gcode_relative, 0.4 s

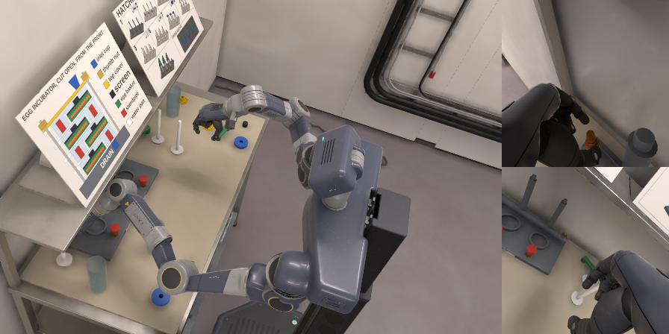R 464 -266 1116, 5 0 -100, 100 -5 5, 25, tips 15 19 125, 15 75 125, 6 43 74, -10 40 66, -21 39 59. L 763 132 962, 50 -13 -86, -39 -92 -9, 20, tips 15 -23 124, 16 -71 125, 6 -44 74, -10 -40 66, -22 -39 59. Base. Camera 184 898 2344, 6 -66 -75, -94 -28 17

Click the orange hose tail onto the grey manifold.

T1 G91 G1 X0.0 Y0.0 Z0.0 A0.0 B0.0 C0.0 S25.5
T2 G91 G1 X0.3 Y-1.0 Z-15.8 A0.0 B0.0 C0.0 S19.9
